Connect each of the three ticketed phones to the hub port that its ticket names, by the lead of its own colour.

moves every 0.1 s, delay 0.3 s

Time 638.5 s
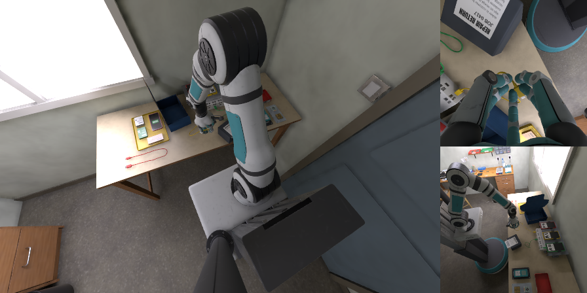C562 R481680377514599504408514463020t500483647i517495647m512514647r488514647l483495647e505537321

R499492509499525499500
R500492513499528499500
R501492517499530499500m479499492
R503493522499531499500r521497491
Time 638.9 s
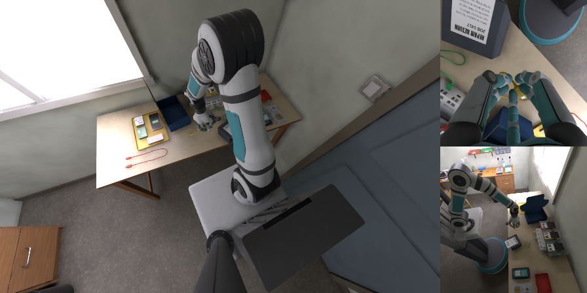C562 R480678379516599499402515487020t500483647i517495647m512514647r489514647l483495647e504538322

R505494528500532499500
R507495533500532499500
R509497538500530499500
R511499542500528500500m478498492
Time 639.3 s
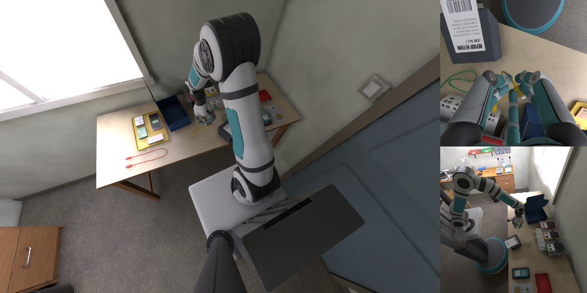C562 R481675389515598490409517537020t500483647i517495647m512514647r489514647l483495647e504543330

R512500544500526501500r522497491
R512501544501523501500
R511503544501519500500m478498491
R510505541501515500500r522496490
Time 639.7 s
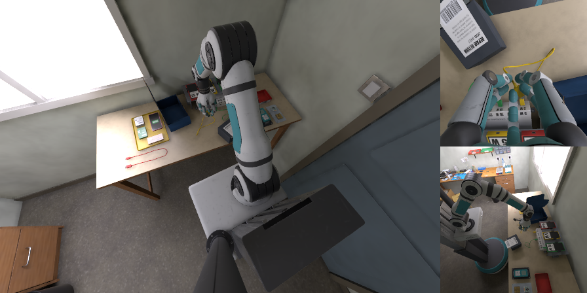C562 R485675406509598484433518572020t500483647i517495647m512515647r489514647l483495647e507551341

R509507537501511500500m477498490
R507508533501507500500
R506508528500504500500r523496490
R504507523500502500500m477498490
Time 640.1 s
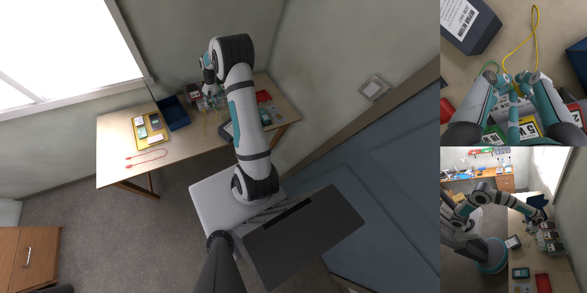C562 R488677422505598483450518585021t500483647i517495647m511515647r489515647l483495647e508559349

R504507519501502500500r523495489
R503506515
R502504511501501500500
R501502508500501500500r524495489
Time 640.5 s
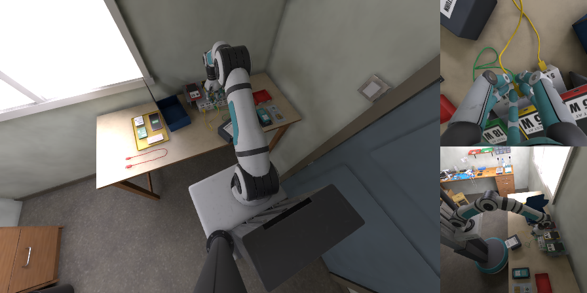C562 R490681435504598482456518588020t500483647i517495647m511514647r488515647l483495647e509572358

R501502506m476498490
R501501503
hold
R501499499m476497489r524495488
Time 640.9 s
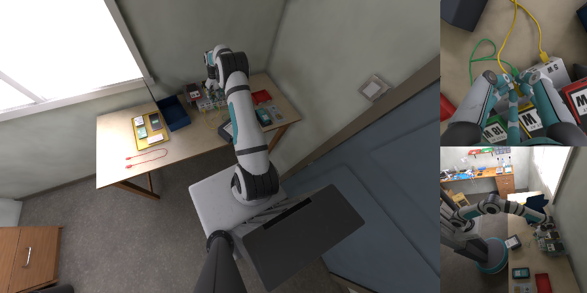C562 R491682439504598482457518589020t500483647i517495647m511514647r489515647l483495647e509576360

Rr525495488
hold
hold
Rm475498489
hold
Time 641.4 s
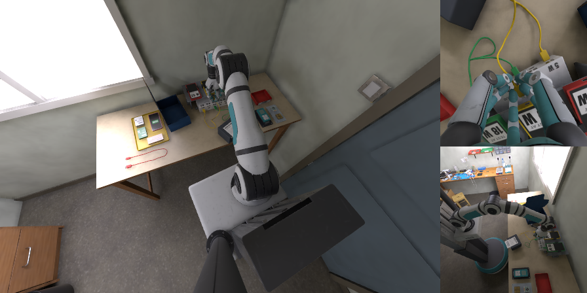C562 R491683439504598482457518589020t500483647i517495647m511514647r489515647l483495647e509577361

Rr525494488
hold
Rm475497489
Rr526494488
Rr526494487
R500499499m474497488
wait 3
R500499500r527494486
R499499502500501501500
R498499504m473497488
R499499505
R499500504
hold
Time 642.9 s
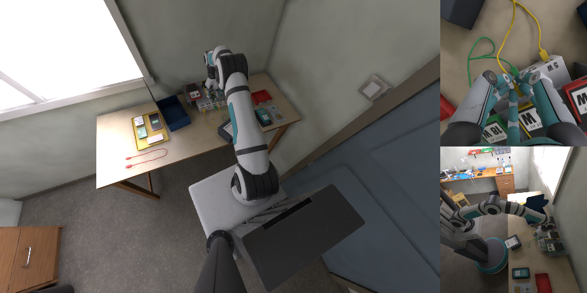C562 R490683440503598482458518589020t500483647i517495647m511514647r489514647l483495647e509579361

R500499501
R500499501501500501500
hold
R501499499m472497487r528494485
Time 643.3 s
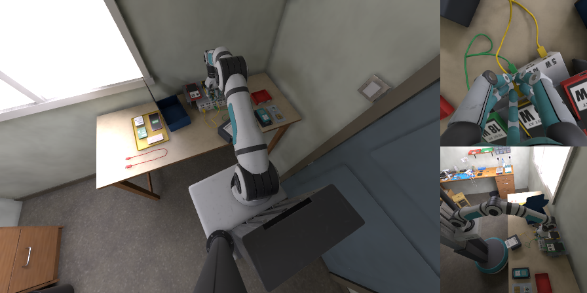C562 R490683442503598482458518589020t500483647i517495647m511514647r489514647l483495647e509581362

hold
hold
hold
hold
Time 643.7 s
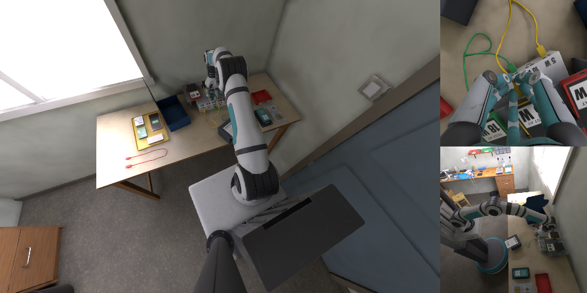C562 R490683442503598483458517589020t500483647i517495647m511514647r489514647l483495647e509580362

hold
R501499500m471497487
R501499501
R501499501m471497486
R501499501r529494485
R501499501
hold
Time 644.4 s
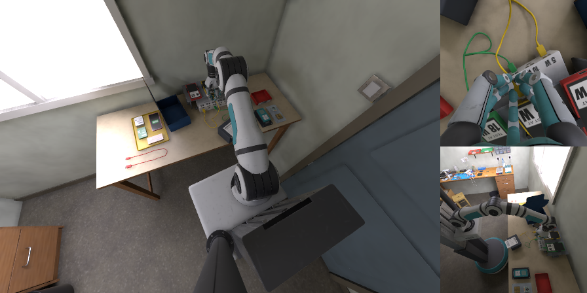C562 R490683443503598483458517589020t500483647i517495647m511514647r489514647l483495647e509581362

hold
Rm470497486
hold
hold
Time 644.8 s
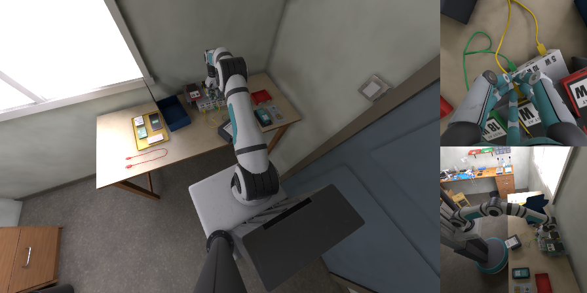C562 R490683443503598483458517589019t500483647i517495647m511514647r489514647l483495647e509581363

Rr529495484
hold
hold
Rr529495485
Rm469498486
R501499499r530495485
hold
Rm469498485r530495485
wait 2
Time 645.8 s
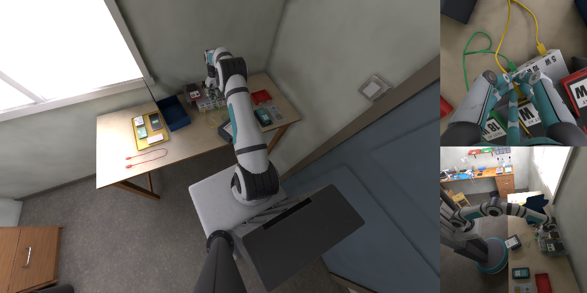C562 R490683443503598483458517589020t500483647i517495647m511514647r489514646l483495647e509581362

R500498500
Rm468498485
R500499501
Rr531495484
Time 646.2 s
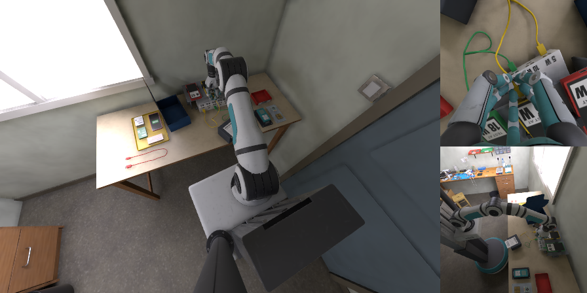C562 R490683443503598483458517589020t500483647i517495647m511514647r489514647l483495647e509581362

R500499500500500500500m468498485
hold
hold
hold
Rm467498485
